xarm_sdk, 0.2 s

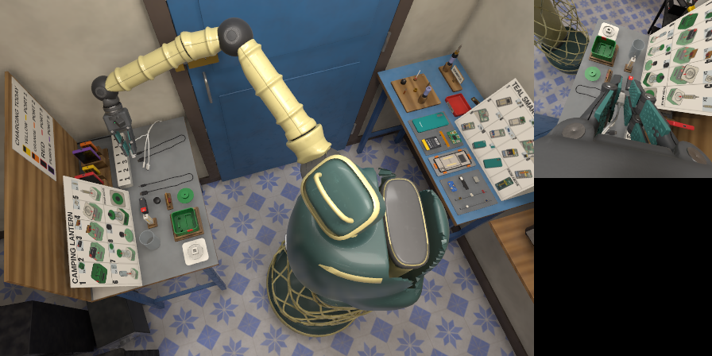R 776 -350 1119, -16 57 -80, 96 28 0, 15. Base. Camera 252 319 2322, 1 -41 -91, -100 1 -1
arm.set_servo_cartesian([776.0, -350.0, 1118.6, -180.0, -36.4, 105.9])
arm.set_gripper_position(114)
base.move(0.0, 0.0, 0.0)

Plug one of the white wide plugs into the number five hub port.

arm.set_servo_cartesian([768.4, -357.0, 1158.0, -179.7, -34.7, 106.3])
arm.set_gripper_position(0)
